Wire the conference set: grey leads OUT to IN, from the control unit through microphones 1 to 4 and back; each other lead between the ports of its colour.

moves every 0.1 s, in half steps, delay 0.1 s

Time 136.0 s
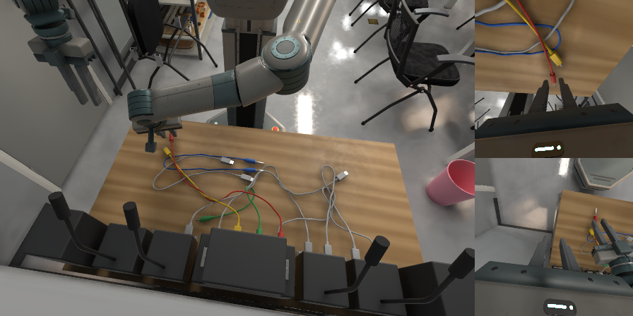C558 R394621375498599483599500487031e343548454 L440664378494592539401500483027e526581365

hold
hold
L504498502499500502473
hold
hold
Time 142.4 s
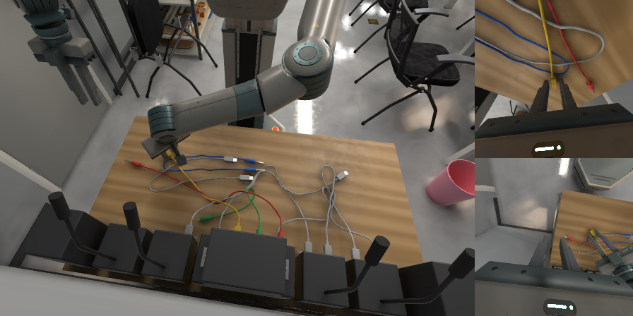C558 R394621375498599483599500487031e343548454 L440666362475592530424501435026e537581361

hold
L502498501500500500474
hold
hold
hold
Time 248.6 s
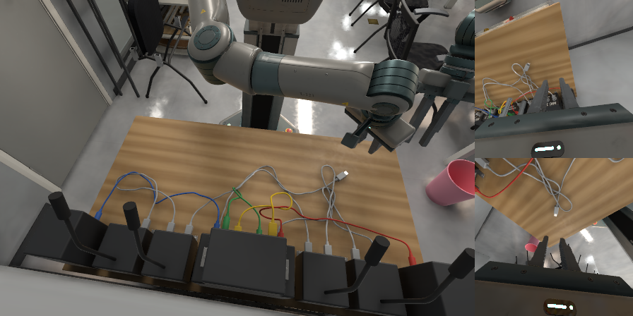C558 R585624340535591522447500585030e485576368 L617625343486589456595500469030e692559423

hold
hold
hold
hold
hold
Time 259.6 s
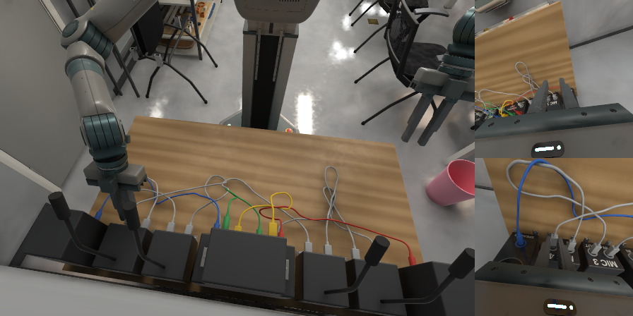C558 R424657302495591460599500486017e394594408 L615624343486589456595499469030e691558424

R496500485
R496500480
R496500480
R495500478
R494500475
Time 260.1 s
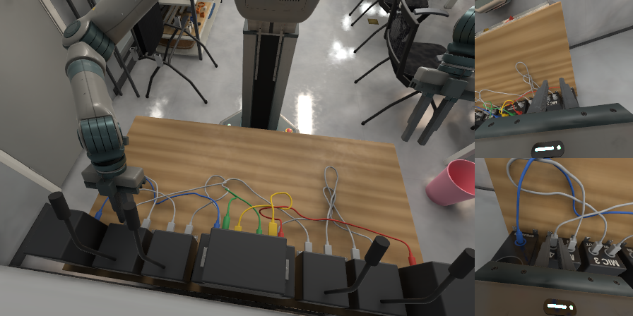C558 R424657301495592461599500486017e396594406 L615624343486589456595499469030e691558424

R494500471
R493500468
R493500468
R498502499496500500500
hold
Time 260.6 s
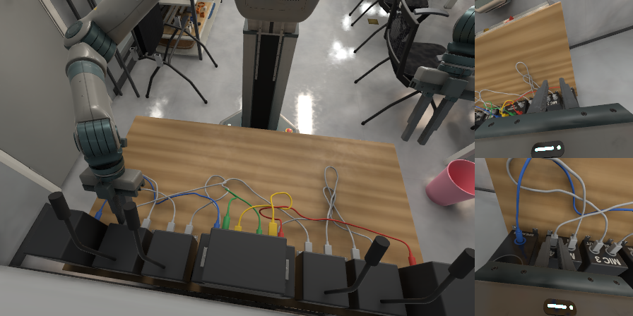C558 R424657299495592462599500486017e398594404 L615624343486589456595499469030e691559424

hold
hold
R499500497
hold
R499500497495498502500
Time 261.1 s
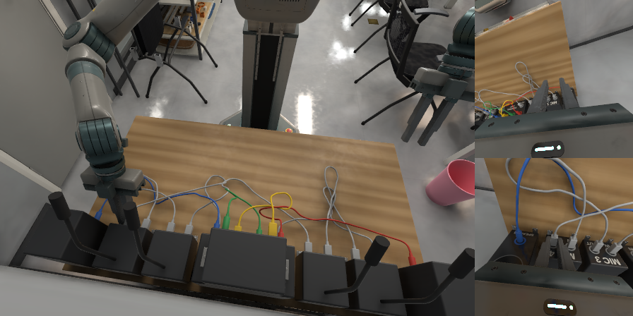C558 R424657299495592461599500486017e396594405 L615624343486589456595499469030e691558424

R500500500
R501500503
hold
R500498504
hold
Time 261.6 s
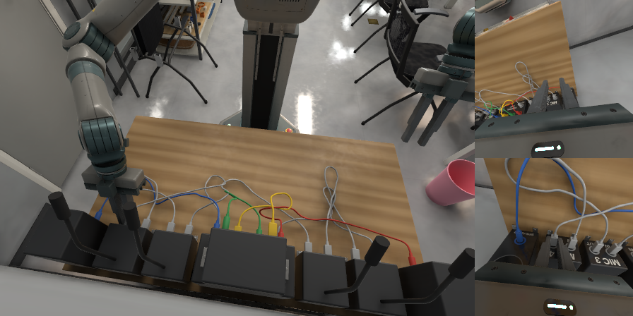C558 R424657300494591459599500486017e396595407 L615624343486589456595499469030e691558424

hold
R500498504501500498510
hold
hold
hold
R498498504500500500503
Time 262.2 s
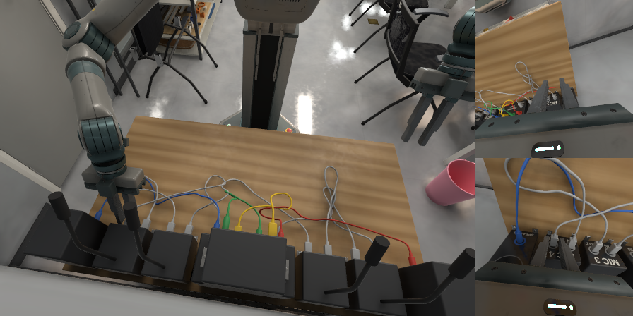C558 R424657300495591459599500486027e396595407 L615624343486589456595499469030e692558424

R500484513
R503466530
R505442555
R505426578500498500500
R503422597500496500500
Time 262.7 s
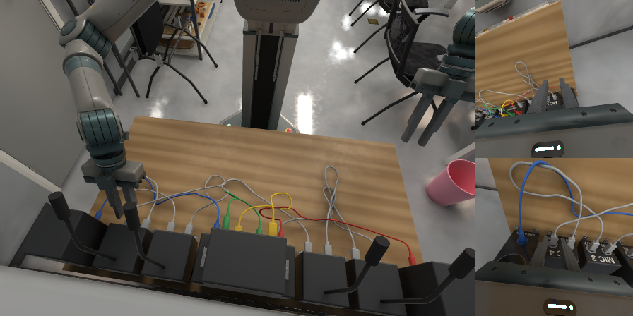C558 R424651305495591459599500486030e390592412 L615624343486589456595499469030e691558424

R499426610500492500500
R492436620500490500500e435460582
R487444625500488500500
R484448627501488498500
R484452627501486498500
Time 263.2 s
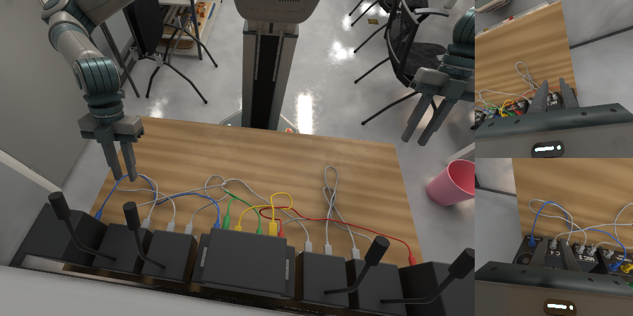C558 R423637329496591458600500492030e376584430 L615624343486589456595499469030e691558424

R484450627501486498500
R486452628501486498500
R486450628501488498500
R485452626503490499500
R487456611
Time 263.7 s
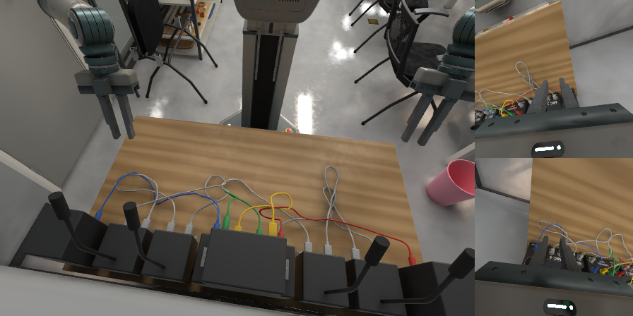C558 R420627356501590457600500502030e366572454 L615624343486589456595499469030e691558424

R489464592503496499500
R493476561
R496488531500498500500
R499496511
hold
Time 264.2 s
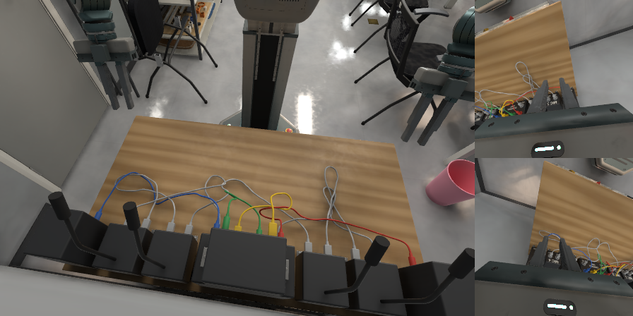C558 R418621371502591458600500504030e364564466 L615624343486589456595499469030e691558424

hold
hold
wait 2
R500498504
hold
hold
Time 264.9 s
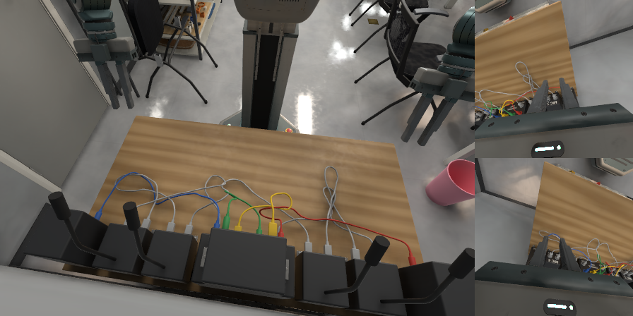C558 R418621371502591458600500504030e364564466 L615624343486589456595499469030e691558424

hold
hold
hold
hold
hold
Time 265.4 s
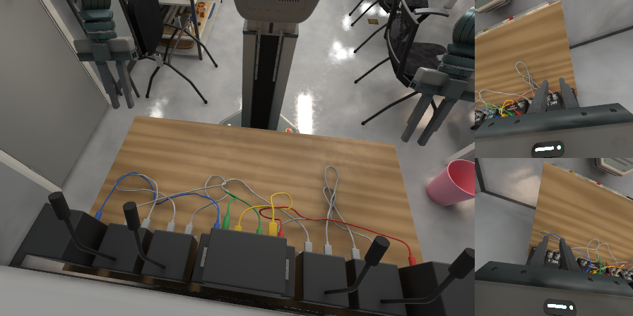C558 R418621371502591458600500504030e364564466 L615624343486589456595499469030e691558424

hold
hold
hold
hold
hold
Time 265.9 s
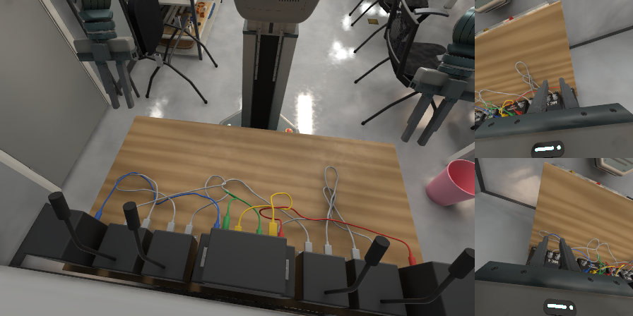C558 R418621371502591458600500504030e364564466 L615624343486589456595499469030e691558424

done
